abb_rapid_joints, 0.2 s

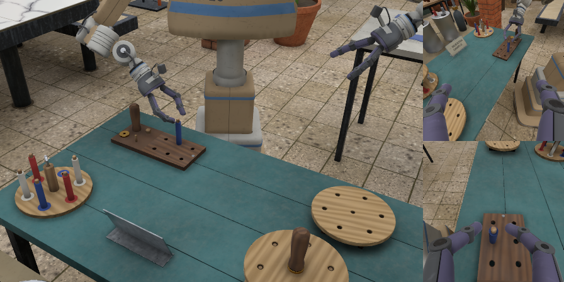R joints 8 40 -14 119 -65 -21 140, 362 -164 116, 38 65 -66, 86 -51 0, 35, tips 0 -26 146, 0 26 146. L joints 78 58 -58 77 -83 39 118, 432 279 318, 8 -82 -56, -100 -6 -5, 126, tips 0 75 146, 0 -74 147. Torso joints 565. Base. Camera 1457 -38 776, -82 -2 -57, -2 100 0
T_ROB_R: MoveAbsJ [7.8,39.7,-14.3,118.7,-64.7,-20.8,140.1], vmax, fine, tool0;
T_ROB_R: g_MoveTo 34.9;
T_ROB_R: Set_thumb [0.0,-25.8,146.2];
T_ROB_R: Set_index [0.0,25.6,146.3];
T_ROB_L: MoveAbsJ [78.2,58.3,-58.4,77.0,-83.2,39.2,117.7], vmax, fine, tool0;
T_ROB_L: g_MoveTo 126.1;
T_ROB_L: Set_thumb [0.0,74.6,146.0];
T_ROB_L: Set_index [0.0,-74.1,146.5];
Set_torso [565.1];
Set_base [0.0,0.0,0.0];

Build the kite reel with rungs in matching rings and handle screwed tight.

T_ROB_R: MoveAbsJ [7.7,39.8,-14.1,118.6,-64.6,-20.6,140.0], vmax, fine, tool0;
T_ROB_R: Set_index [0.0,26.2,146.2];
Set_base [0.0,-0.1,0.0];
